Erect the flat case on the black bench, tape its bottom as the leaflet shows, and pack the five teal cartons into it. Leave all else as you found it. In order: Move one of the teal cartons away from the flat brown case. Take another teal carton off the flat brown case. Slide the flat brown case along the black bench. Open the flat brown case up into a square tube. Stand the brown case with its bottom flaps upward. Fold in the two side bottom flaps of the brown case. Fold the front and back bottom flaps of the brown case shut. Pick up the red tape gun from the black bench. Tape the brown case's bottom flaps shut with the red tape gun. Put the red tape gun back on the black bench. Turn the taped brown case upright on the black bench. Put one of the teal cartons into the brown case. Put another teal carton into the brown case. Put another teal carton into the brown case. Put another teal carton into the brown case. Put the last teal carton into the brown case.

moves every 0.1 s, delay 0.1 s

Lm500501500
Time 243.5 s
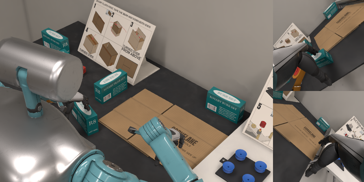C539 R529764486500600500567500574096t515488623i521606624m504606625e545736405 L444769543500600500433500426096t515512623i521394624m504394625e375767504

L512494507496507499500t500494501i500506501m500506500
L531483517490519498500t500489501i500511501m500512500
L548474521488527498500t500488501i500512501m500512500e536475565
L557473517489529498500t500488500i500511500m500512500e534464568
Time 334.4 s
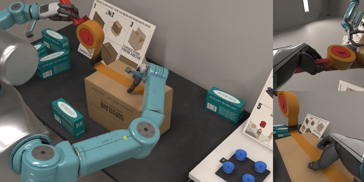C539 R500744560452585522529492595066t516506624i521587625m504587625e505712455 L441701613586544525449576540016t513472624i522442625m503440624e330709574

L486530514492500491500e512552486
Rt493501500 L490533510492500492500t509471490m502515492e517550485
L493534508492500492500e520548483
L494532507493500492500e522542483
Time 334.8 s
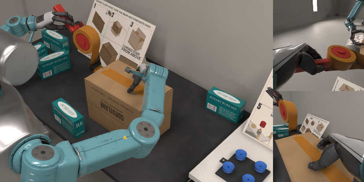C539 R500744560452585522529492595066t516506625i521587625m504587625e505712455 L435714618591537521458585531016t513472624i522442625m504440624e335730569

Rt492502499 L497521504495500495500e515525489
hold
hold
Lt510471490
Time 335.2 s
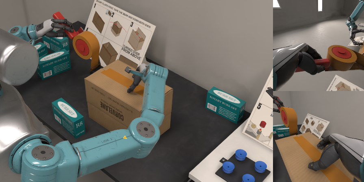C539 R500744559452585522529492595066t516506624i521587625m504587625e505712455 L434721619592533519463589527016t513472624i522442625m505440624e340741564

L500500501499500499500
hold
Rt492502500
L501501501500503497500
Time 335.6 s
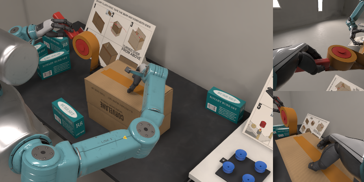C539 R500744560452585522529492595066t516506624i521587625m504587625e505712455 L434721619593533519463589526016t514472624i522442625m505440624e340741564

L501504502501508493500e523510503
L501506502498509490500t511471489e530516500
L502504500493505489500e527519494
L502501499489501489500e521519489
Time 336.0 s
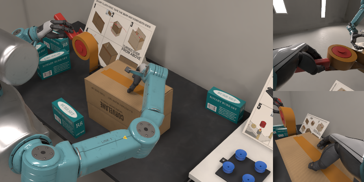C539 R500744560452585522529493595066t515506625i521587625m504587625e505712455 L434722619597522509476593527016t515472624i522442625m505440624e350747564

L501500500486499490500e518519486
L501501500485499491500e518519485
L502501499485499491500e518519484
L502501499485499491500t514472490m500517490
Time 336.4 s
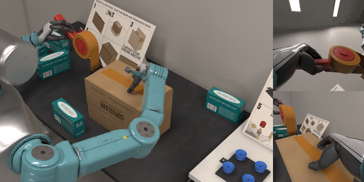C539 R500744560452585522529493595066t515506625i521587625m504587625e505712455 L434722619599512507488599508017t511472624i522442625m505438625e357754557

Rt492502499 L502501499484499491500
L502501499487499492500
Lt519472490
hold
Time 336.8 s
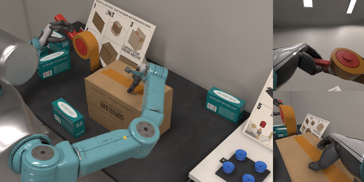C539 R500744560452585522529493595066t515506624i521587625m504587625e505712455 L434722619600505507496600492017t508471623i522442625m506436626e359758553

L502500500m498519490
Rt492502500
Lm499518491
L504497502497500498500m501517491
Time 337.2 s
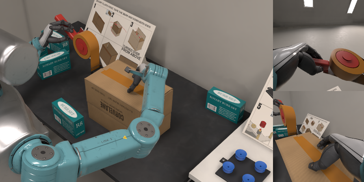C539 R500744560452585522529492595066t515506624i521587625m504587625e505712455 L434722619600505507496600492017t508471623i522442625m504436626e359758553

L506496503
L505502503m500519490
L503509501498500498500
L502512500
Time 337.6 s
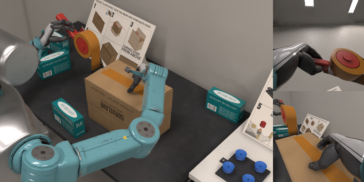C539 R500744560452585522529492595066t515506625i521587625m504587625e505712455 L435723620600504507496600491017t508471623i522442625m505436626e360758554

L503513499
L503513499m500518491
L502513499
L502512499
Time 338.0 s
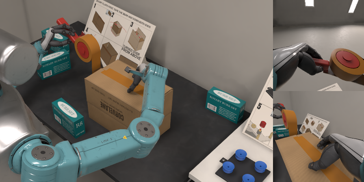C539 R500744560452585522529493595066t515506625i521587625m504587625e505712455 L436728620600504507497600491017t508471623i522442625m505435626e362759552

L502512499
L503508499
hold
L502500500
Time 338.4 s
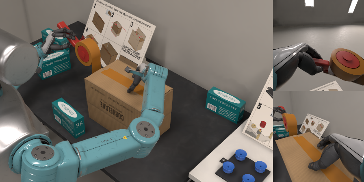C539 R500744560452585522529493595066t515506625i521587625m504587625e505712455 L436732620600504508497600491017t508471623i522442625m505435626e363759552

Rt493502499
hold
L500499499502500501500
L496498499509501504500
L495498500514501506500m500520489
L497497501515501507500
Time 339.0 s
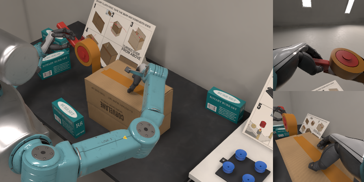C539 R500744560452585522529492595066t515506624i521587625m504587625e505712455 L435732620599507507493600497017t509471624i522442625m505436626e362758553

L499497501515501508500
L499495501516501509500i498513495m501517491
L498487502515501510500
L496475504513501511500e482479519
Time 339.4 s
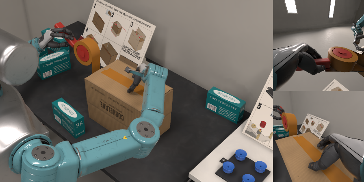C539 R500744560452585522529492595066t515506624i521587625m504587625e505712455 L433731620598520509479595524017t518472624i521441626m503441624e358752560

L495463504511500512500
L497454502510500511500t505472490i499515494m501511493
L504450497510500511500
Rt493502500 L512451491510500511500t501473490
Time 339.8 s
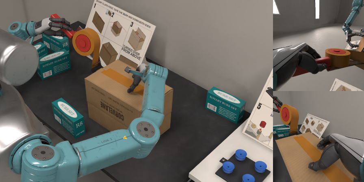C539 R500744560452585522529492595066t515506624i521587625m504587625e505712455 L432715621593535513463584541015t524472624i520440626m503444623e351740569

L517454485511500511500t500473490
L521457481511500510500e494466518
L525461478510500510500t499473490m502510494
L529466474509500509500
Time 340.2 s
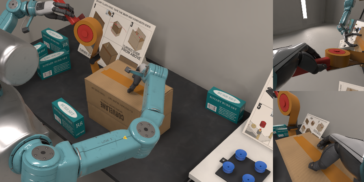C539 R500744560452585522529492595065t515507624i521587625m504587625e505712455 L439697614586548520450568554015t522471624i519440626m503443623e348726577

L532472472509501508500
Rt492501500 L535479470508501508500t499473490
L537487469507500507500
L538493468505500507500t498473491m501512493
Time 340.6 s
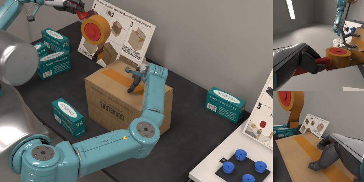C539 R500744560452585522529492595065t515507624i521587625m504587625e505712455 L452687602578556527441552562016t521471624i520440626m504442623e354715582

L538499470503501507500
L538505472500501507500
L530507479499501505500i501514495
L515504490
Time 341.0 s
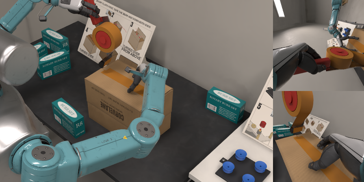C539 R500744560452585522529492595065t515507625i521587625m504587625e505712455 L467688590571564528436543564016t518473625i520441625m504442623e367713585

L504500498
hold
hold
Rt493500499 L502505501495505498500
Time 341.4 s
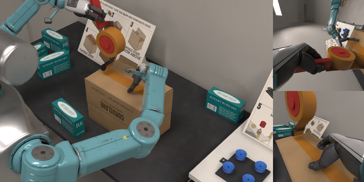C539 R500744560452585522529492595065t515507625i521587625m504587625e505712455 L469689588571564528436542564017t517473625i522441625m504441623e368713585

L503511502492508497500t501471489i498512495m500514492
L502516503494507498500
L500515503500503500500
L499510501506503503500
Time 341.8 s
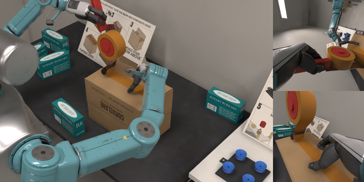C539 R500744560452585522529492595066t515506624i521587625m504587625e505712455 L470694589574565517443548566016t516473625i520441625m503441623e368717583

L500504500510504506500
L501502500512505508500
L500503500512505508500t500472490i500513496
L497503504507503505500
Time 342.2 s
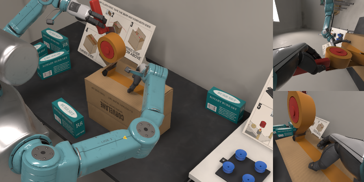C539 R500744560452585522529492595066t515506624i521587625m504587625e505712455 L469695589571567522443535575016t517472625i520440625m502442622e371714584

L493503507
L491503510
Rt493500500 L491502510t496472490i500514495m502510495
L495501506
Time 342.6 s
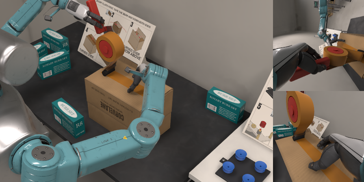C539 R500744560452585522529492595065t515507624i521587625m504587625e505712455 L466696591569568524444528578015t520472625i520440626m503445621e369713585

hold
Lt494472490
Rt494499499
hold
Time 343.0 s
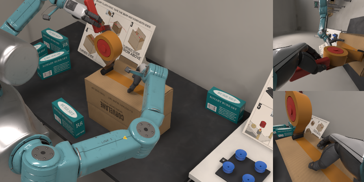C539 R500744559452585522529492595065t515507625i521587625m504587625e505712455 L465696592569568524444529578015t520473625i521441626m504444621e369713585

L499502503t493471489
Rt494499500 L495501507
L491501510500500500500
L490501510t492472489
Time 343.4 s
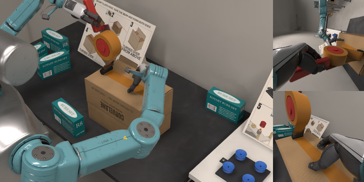C539 R500744560452585522529492595066t515506624i521587625m504587625e505712455 L464696594569568524444529578015t519473625i521441626m504444621e368713585

L491501509500500500500
L491501510e491496500
L493501508
Lt492471489i500513495
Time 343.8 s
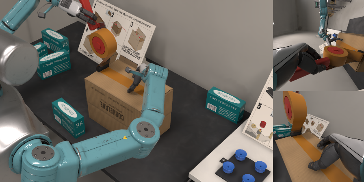C539 R500744560452585522529492595065t515507624i521587625m504587625e505712455 L460696598569568524444530578015t518473625i521441625m504444621e365712584

L500501501497499499500
L501500501492496496500
L501499501489495494500
L502498501488495493500t494471489i499511496
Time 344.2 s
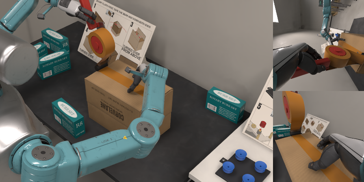C539 R500744560452585522529492595066t515506625i521587625m504587625e505712455 L459696598572567520443540572016t514473625i522442625m503442622e362714584

L495497506489496490500
L481493514491497486500t502472490i499509497m501516492
Rt494499499 L471495520492498484500t508473492i499507498m501518491
L469502524492499485500
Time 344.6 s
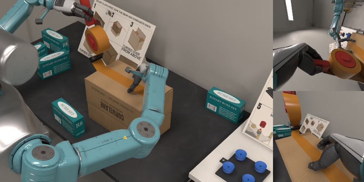C539 R500744560452585522529492595066t516506625i521587625m504587625e505712455 L455694601580558515447557563016t506472624i521444625m503438624e357718582

L472510525491499488500t509472491
Rt494499500 L474516524491500489500
L476521522490500489500e496521489
L479526520490500490500t509471491i499508497
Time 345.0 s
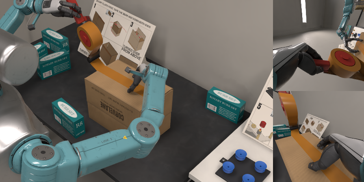C539 R500744560452585522529492595066t516506624i521587625m504587625e505712455 L443698611589544509458573555017t507473624i521444625m503439624e352727577

L483531517491500490500
L487535514491500490500t510471491
L490537511491500491500
L491537509491501491500t511471490
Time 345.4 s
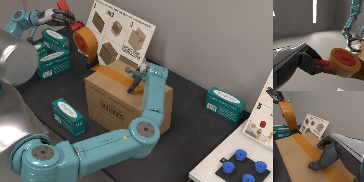C539 R500744560452585522529492595066t516506624i521587625m504587625e505712455 L436711618595532505469584544017t508473624i520443625m503439624e352737572

L494530506493501493500
L498515503496500496500
Lt511470490m502517491
hold
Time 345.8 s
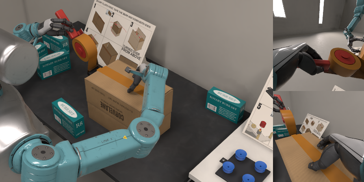C539 R500744560452585522529492595066t516506624i521587625m504587625e505712455 L434721620597525502476590537017t509473624i520443625m503439624e356743568

hold
L500502498494499496500t511470490e496507494
L500503496489497492500
L500503496486498490500t512470490e506520484
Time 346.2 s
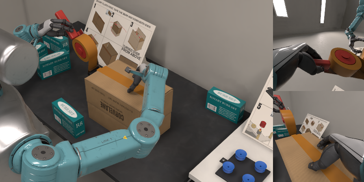C539 R500744560452585522529492595066t516506624i521587625m504587625e505712455 L434721619598521502479593530017t511473624i520443625m505439624e355746566

L500500499486499490500e515519484
L501501500486499490500
L501500500486499490500t512470489i500509496e515515486
L501501500486500490500e516515485
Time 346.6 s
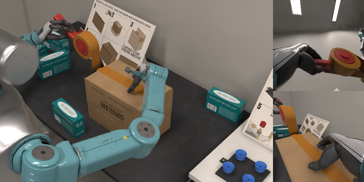C539 R500744560452585522529492595066t516506624i521587625m504587625e505712455 L434721619599510501490599513017t511473625i520443625m505439624e359751561

L502501499486500491500
L503501499485500492500t514470489
Rt494500500 L502501499485500492500t516471490
L502501499490500494500
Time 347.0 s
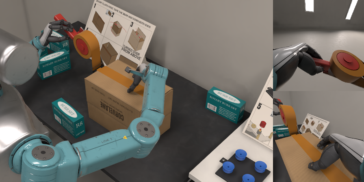C539 R500744560452585522529492595066t516506624i521587625m504587625e505712455 L434721619600499501501600493017t508472624i521443625m506436626e363757555

L502500499t520471490m499518490
hold
hold
L502500499495500497500e508505494
L502500499492500495500e514507490
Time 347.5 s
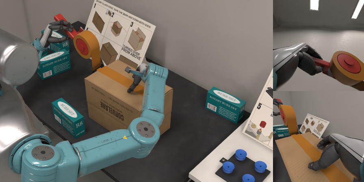C539 R500744560452585522529492595066t516506625i521587625m504587625e505712455 L434722619600497501503599488018t507471623i521443625m506435626e365759552

L503500499493500496500
L503500499t522472490i499510496m498518491
L502504499
L502509499
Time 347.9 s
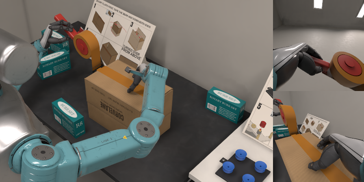C539 R500744560452585522529492595066t516506625i521587625m504587625e505712455 L434722619600494502506598482018t505471623i521443625m505435626e367760550

L503512498
Rt495501499 L504512498
L504511499
L503511499
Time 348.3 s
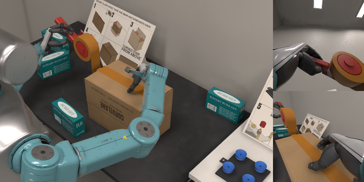C539 R500744560452585522529492595066t516506624i521587625m504587625e505712455 L434726619600495502506598482018t505471623i521443625m504434626e368761550

Rt495501500 L503512499
L503512498
L504507498
hold
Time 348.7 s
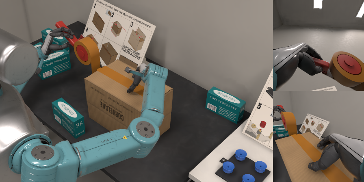C539 R500744560452585522529492595066t516506624i521587625m504587625e505712455 L434731619600495502506598482018t505471623i521443625m504434626e369761549

Rt494502500
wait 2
L501499500505501501500
L500498501512501505500t523471490i499511496m500517491
Rt494502500 L500497502516501507500m501518491
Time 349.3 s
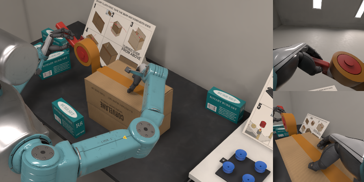C539 R500744560452585522529492595066t516506624i521587625m504587625e505712455 L434731619600496501504599485018t506471623i521443625m504435626e369760551

L499497502516501507500t521471490m501520489
L499498501516500507500t519471490i499513495
L499496501515500507500
L498487502514500509500
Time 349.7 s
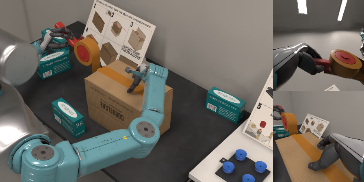C539 R500744560452585522529492595066t516506624i521587625m504587625e505712455 L434731619600508501492599511018t514472624i521441626m503438625e366755558

R500505500t494500500i500502500m500502500 L495478505513500510500t513470489i499514494m502515492
R500492500t494499500 L490474510509500508500
R500476500m500502500e505486497 L484476514504500505500t506471489i499516493m502512493
R500468500t499498500 L478475515504500505500
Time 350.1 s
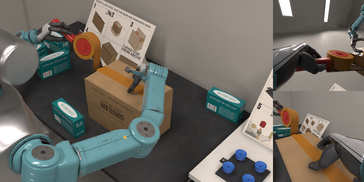C539 R500743559452585521529493595067t513506624i521588625m504588625e505711455 L431724622598521503479593530016t524472625i521440626m503443623e362749564

R499472499t504499500 L474474512507500507500t500472490m501510494e479474517
R499484499 L476478502511499512500e473477511
L480486490514499516500t499472490
R500500500 L487497477516499518500
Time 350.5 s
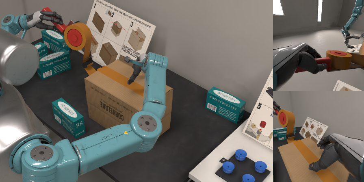C539 R500732560452585522529492595070t514504624i521589625m504589625e506705455 L422715626594533507467586540016t524472625i522440626m504443623e353739571

Rt501500500 L494508468517500519500t498472490i498517494
L500519462517500519500
L503526458517500518500
L505531458517500518500t498473491i500516494
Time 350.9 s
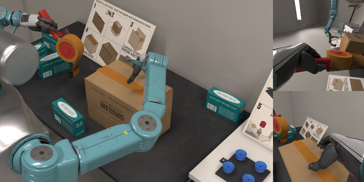C539 R500732560452585522529492595070t515504624i521589625m504589625e506705455 L418721613579557521443557560016t522472625i520439626m504443623e338740564

L505533460517500518500
L504533467517501518500t497473490
L501530475516501517500
L500518486510501511500
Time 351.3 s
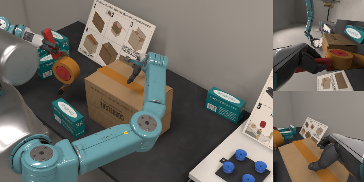C539 R500732560452585522529492595070t515504624i521589625m504589625e506705455 L419735598562568538432522570016t521472625i522440626m504442623e331742557

Lt497472490m501512493
hold
L500499500
L500499500500500500500
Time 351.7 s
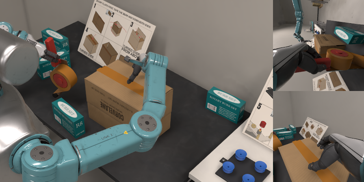C539 R500732560452585522529492595070t515504624i521589625m504589625e506705455 L419738596558570542432513572016t520472625i522440626m505442623e330742556

hold
Lt497472490
B504503500
B513510501
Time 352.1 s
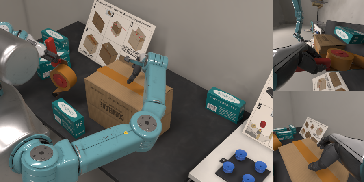C539 R500732560452585522529492595070t515504624i521589625m504589625e506705455 L419738596557570542431513572017t519472625i522440626m505442623e330742557

L500500501500500500500 B525519503
B536527505
Lt497472490i498514495 B541530505
B539529504
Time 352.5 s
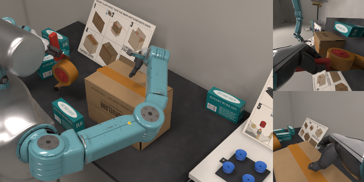C539 R502732572452585522529491595070t515504624i521589625m504589625e509705468 L421738608557570543431513571017t518473625i522441626m505441623e332742568

B532524503
B521515502
B508506501
hold
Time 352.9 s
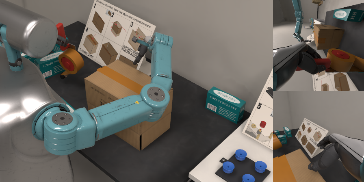C539 R506733592452585521527492596070t515504624i521589625m504589625e514705487 L424739627557570543430513570017t517473625i520441626m505441623e336742585

hold
hold
hold
Lt498472490i500513495m500514492
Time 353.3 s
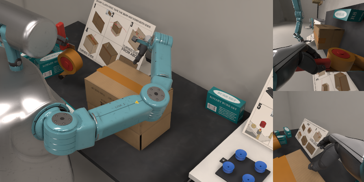C539 R506732591452585521528492596070t515504624i521589625m504589625e514705486 L424738626557570543430513570017t517473625i520441626m505441623e336742585

hold
hold
hold
L502511505493500500500
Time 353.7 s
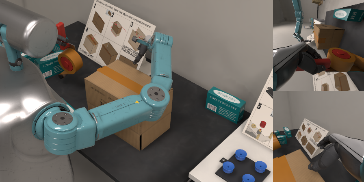C539 R506732591452585521528492596070t515504624i521589625m504589625e514705486 L424738626557570543430513570017t516473625i521441625m504441623e336742585

L503521510487500501500
L503519511486500504500
L504510507487500507500
L505504505485500510500
